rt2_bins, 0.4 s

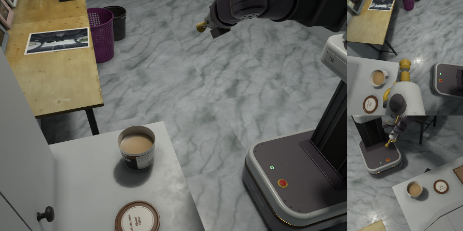R 675 -8 365, 18 -74 -65, -95 -30 8, 40. Camera 935 620 709, -20 -69 -70, -96 29 0

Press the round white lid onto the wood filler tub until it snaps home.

0 161 165 117 171 109 156 0
